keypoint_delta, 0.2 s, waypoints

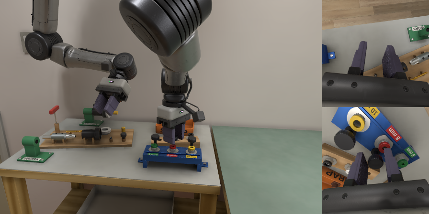R 40 302 636, 1 100 0, -68 0 -73, 32. L -179 229 684, -33 67 -67, -90 0 44, 31. Base. Camera 385, 0 31 95, 100 0 0

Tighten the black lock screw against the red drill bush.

R500499501479500511519500488 L500500500 B500500500
